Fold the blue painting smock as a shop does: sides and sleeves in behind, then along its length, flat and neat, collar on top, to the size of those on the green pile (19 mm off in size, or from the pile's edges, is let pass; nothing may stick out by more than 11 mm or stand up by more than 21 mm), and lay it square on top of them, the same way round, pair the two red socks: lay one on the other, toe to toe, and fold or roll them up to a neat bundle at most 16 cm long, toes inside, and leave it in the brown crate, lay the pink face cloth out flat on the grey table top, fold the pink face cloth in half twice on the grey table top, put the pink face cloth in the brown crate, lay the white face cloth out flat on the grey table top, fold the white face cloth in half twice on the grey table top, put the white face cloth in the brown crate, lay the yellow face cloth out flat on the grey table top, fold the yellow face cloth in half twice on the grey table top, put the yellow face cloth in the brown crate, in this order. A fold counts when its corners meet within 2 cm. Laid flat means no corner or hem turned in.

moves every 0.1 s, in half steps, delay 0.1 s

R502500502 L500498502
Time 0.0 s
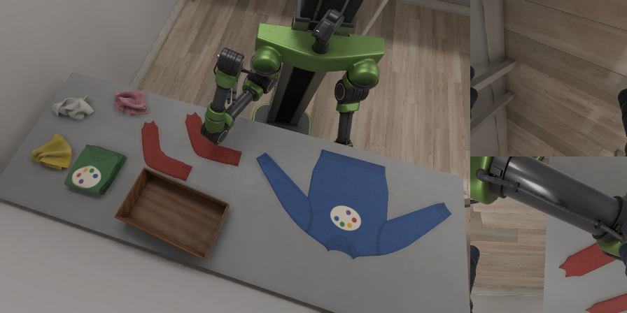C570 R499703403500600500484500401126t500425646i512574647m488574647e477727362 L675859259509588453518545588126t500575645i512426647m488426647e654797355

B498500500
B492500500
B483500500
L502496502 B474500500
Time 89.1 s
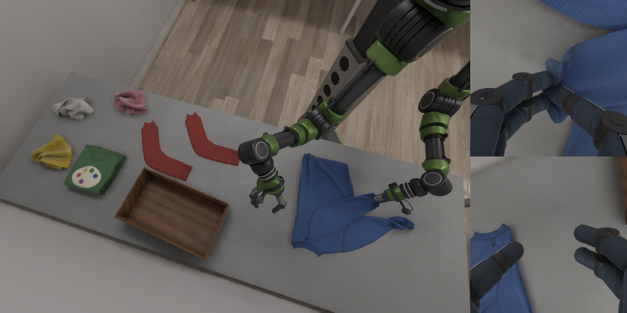C570 R526701276494587452413520546046t500468646i512531647m488531646e583688353 L660743286498600496402497482000t500507645i512496646m488496646e706689373

R461516585507530507500 L485434507495510503500
R463514585507530507500 L478428510495512503500
R463514585507530507500 L474424512493514503500
R463514585507530507500 L474424512493514503500
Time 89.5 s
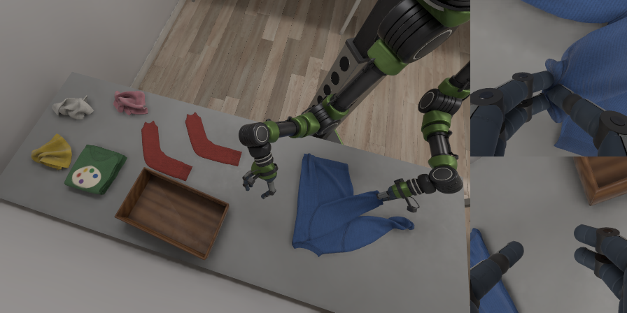C570 R519703289483588457422515560046t500468646i512531647m488531646e587690357 L657733287496600494401495488000t500507645i512496646m488496646e706689373

R461516585507530507500 L472424511496514501500
R461514583507530507500 L472426511496514501500
R463516583505530507500 L465428512495514503500
R463514585505530507500 L461432516493514503500
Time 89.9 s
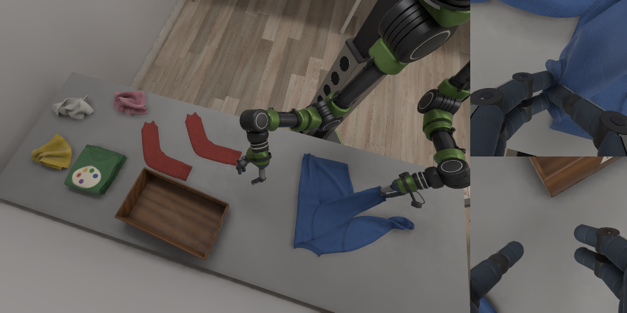C570 R512706304472589464434509574046t500468646i512531647m488531646e591691362 L652720289494599491400494497000t500507645i512496646m488496646e704688372

R463514585507530507500 L455432517493514503500
R461514585507530507500 L454434518494514501500
R461516585507530507500 L454434518495514503500
R464516579507528507500 L454434518495514503500
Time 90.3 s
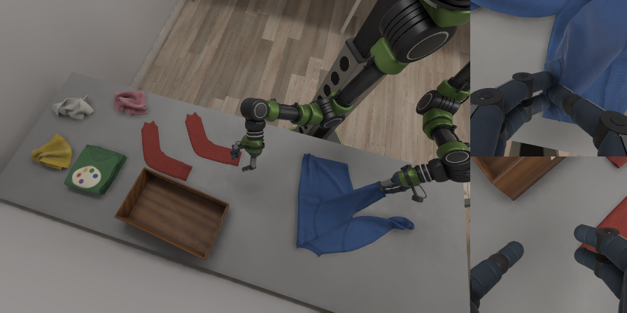C570 R504709319463589473448504585046t500468646i512531647m488531646e595692365 L644708291492599488400492506000t500507645i512496646m488496646e700687369

R476510555505520505500 L450440520495514503500
L444444519494514501500
R498500510 L442448520494514501500
L439450522493514503500
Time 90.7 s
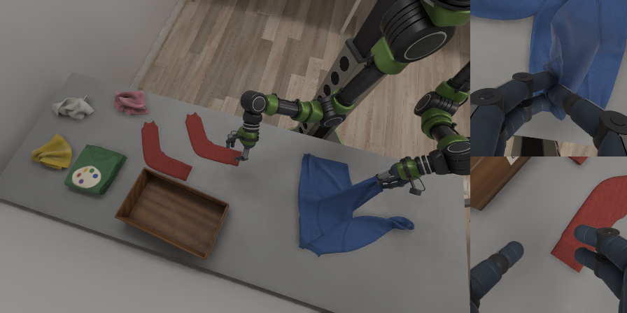C570 R499712330457588481460500592046t500468646i512531647m488531646e596692366 L635697294489598485402491515000t500507645i512496646m488496646e696684366

L439450522493514503500
L439450522493514503500
L437454524494514501500
L433462525494514501500
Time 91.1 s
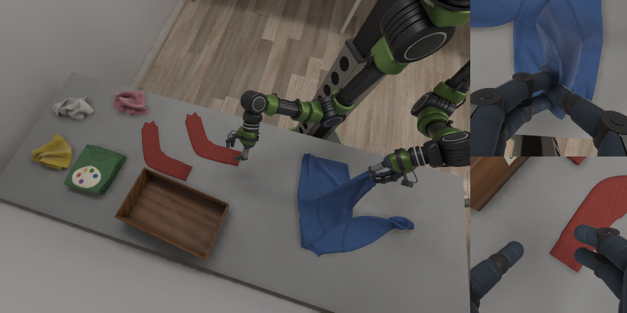C570 R499712330457588481460500592046t500468646i512531647m488531646e596692366 L623688297487597482403491524000t500507645i512496646m488496646e689682363

L431466525494512501500
L431468525491512503500
L431466525491514503500
L430468527491514503500
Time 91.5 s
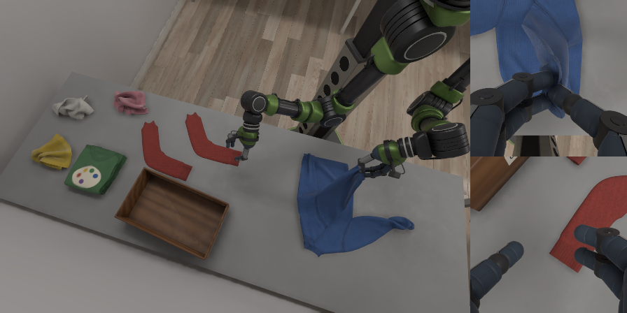C570 R499712330457588481460500592046t500468646i512531647m488531646e596692366 L609681301484596479406492533000t500507645i512496646m488496646e680677361

L433474525494514501500
L435482525494512501500
L435486523494512501500
L435488523494512501500
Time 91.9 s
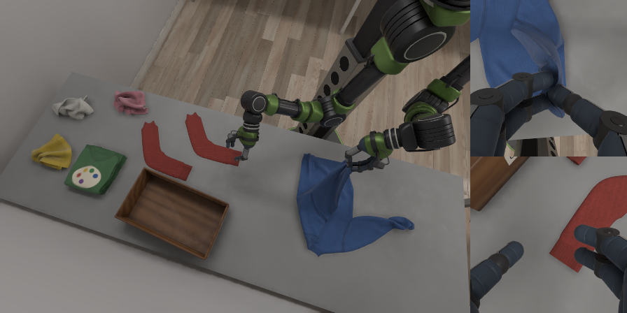C570 R499712330457588481460500592046t500468646i512531647m488531646e596692366 L598677304482596476409493540000t500507645i512496646m488496646e675674360

L435486523492512501500
L435490523492510501500
L437500524494508501500
L439512522498506502500
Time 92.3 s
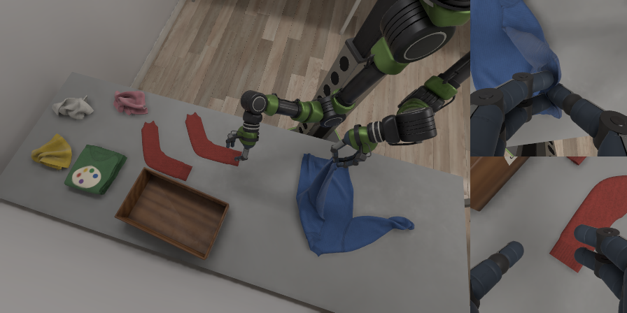C570 R499712330457588481460500592046t500468646i512531647m488531646e596692366 L586675308481594473412495547000t500507645i512496646m488496646e668670361

L441520522498504502500
L444524521498504502500
L444524521498504502500
L446522519498504502500
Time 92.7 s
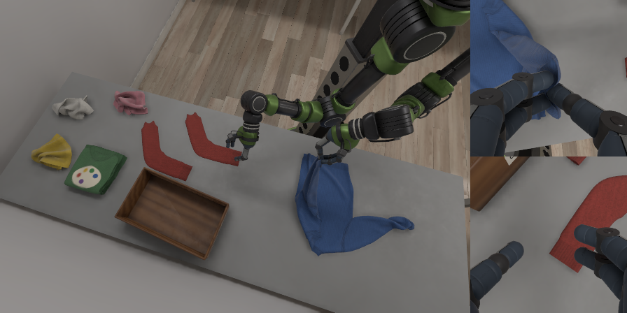C570 R499712330457588481460500592046t500468646i512531647m488531646e596692366 L573679312480594473413496550000t500507645i512496646m488496646e662667363

L463514516
hold
hold
hold
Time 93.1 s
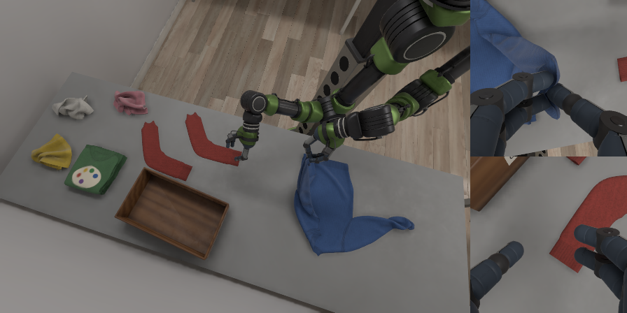C570 R499712330457588481460500592046t500468646i512531647m488531646e596692366 L567682314479594472414496551000t500507645i512496646m488496646e660666364

hold
hold
hold
hold
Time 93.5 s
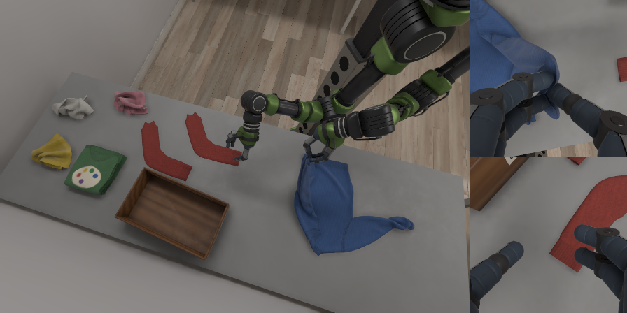C570 R499712330457588481460500592046t500468646i512531647m488531646e596692366 L567682314479594472414496551000t500507645i512496646m488496646e660666364

hold
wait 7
L504498501
L508498499 B500498498
L514500498498498500500 B499497497
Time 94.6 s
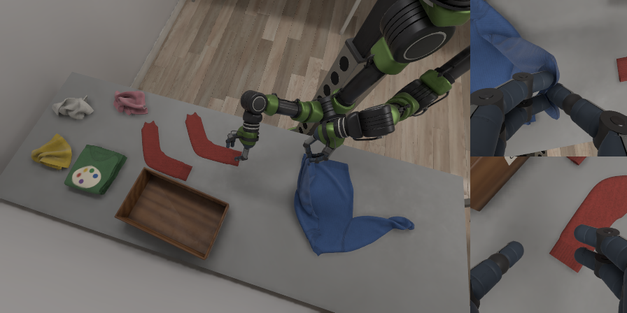C570 R499712330457588481460500592046t500468646i512531647m488531646e596692366 L567682314479594472414496551000t500507645i512496646m488496646e660666364

L517500497 B499496496
L521500497500498500500 B499494494
L527498495500496500500 B499493493
L532500493 B498492492
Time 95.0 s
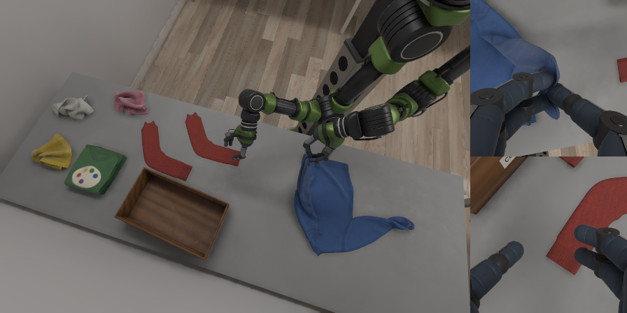C570 R495712332456588482461500592046t500468646i512531647m488531646e593692367 L567682314479594472414496552000t500507645i512496646m488496646e659668363

L536498490500496500500 B498491491
L540498491500496500500 B498490490
L544498489500494500500 B497490489
L549498488500494498500 B497489488
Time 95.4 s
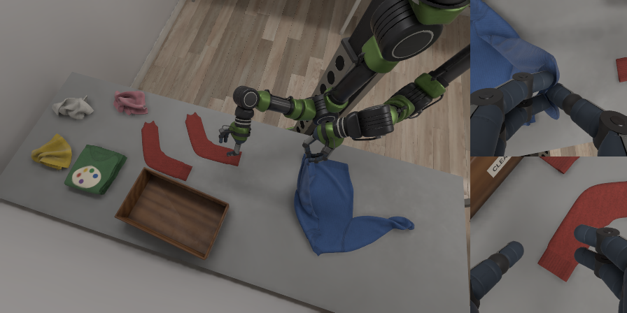C570 R490712336456588483464500593046t500468646i512531647m488531646e589692368 L567682314479594472414496552000t500507645i512496646m488496646e658670363

L553498487500494498500 B497487487
L553500485500494500500 B497486486
L556500483500492500500 B497486485
L560500484500492500500 B497486485
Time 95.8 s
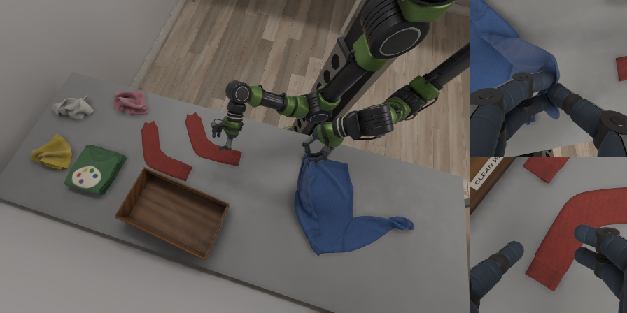C570 R482712342455588485467500595046t500468646i512531647m488531646e582692370 L566682314479594472415496552000t500507645i512496646m488496646e655673363

L564498485500492500500 B497485484
L566498483500492500500 B497484484
L566498483500492500500 B496484484
L566498481500492498500 B496484483
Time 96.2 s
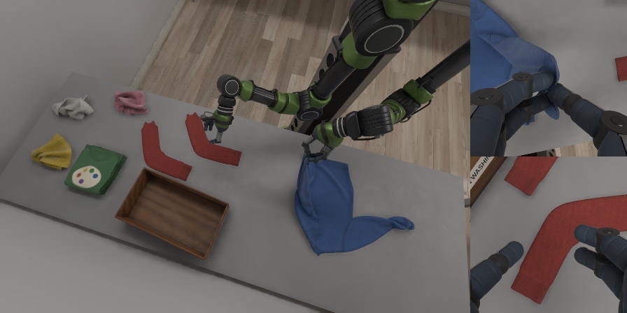C570 R473712350455588487472500596046t500468646i512531647m488531646e574692373 L566682314478594472415496552000t500507645i512496646m488496646e653677362

L566498483498492498500 B496484483
L566498481498492500500 B496483483
L568500481500492500500 B496483483
L568500481500492500500 B497484483
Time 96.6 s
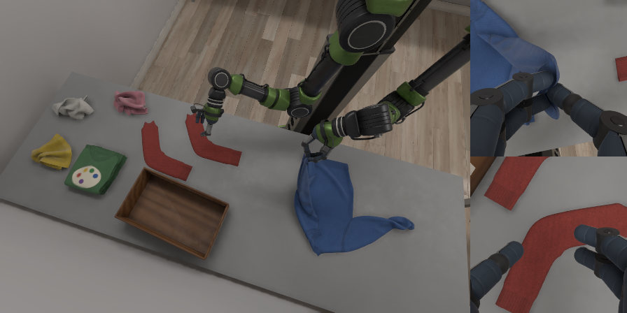C570 R463712359454588489477500597046t500468646i512531647m488531646e565692377 L566682314479594472415496552000t500507645i512496646m488496646e650680362

L568500481500492498500 B497484483
L566498481500492498500 B497484484
L564498483500492500500 B496485484
L562498484500492500500 B496486485
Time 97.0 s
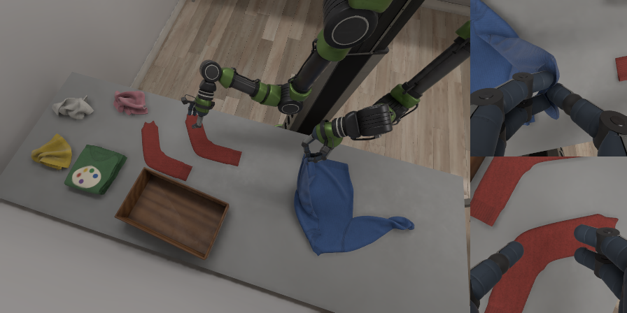C570 R453712368454588492482500598046t500468646i512531647m488531646e557692381 L566682314479594472415496552000t500507645i512496646m488496646e647683362

L561498486500492500500 B497486485
L558498484500492500500 B497486486
L554500483500494500500 B497487487
L551500485500494498500 B497488488
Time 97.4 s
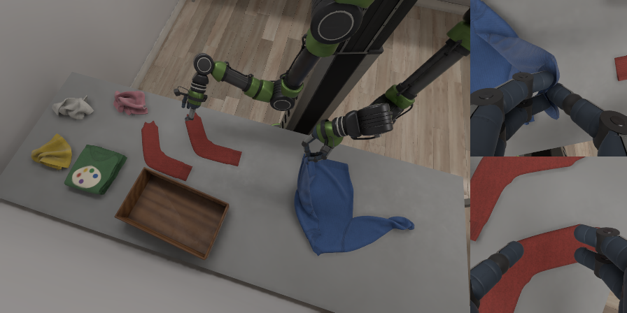C570 R445712378453588494487500599046t500468646i512531647m488531646e548692387 L566682314479594472414496552000t500507645i512496646m488496646e644686363

L549498488498494498500 B498489488
L544498489498494500500 B498490489
L540498491 B498491490
L536498490500496500500 B498491491
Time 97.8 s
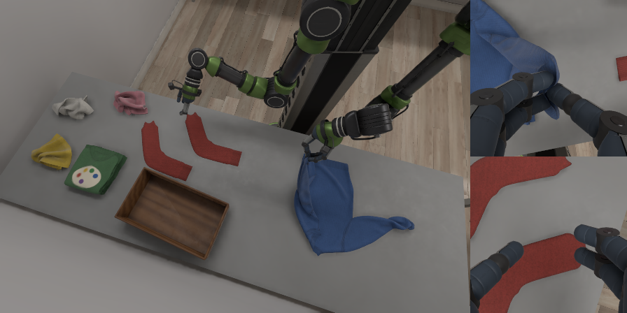C570 R439712385453588496490500600046t500468646i512531647m488531646e543692390 L566682314479594472414496552000t500507645i512496646m488496646e642687363

L532500493 B499492493
L528500493500496500500 B499494494
L523498494500496500500 B499496495
L519498495 B499497496
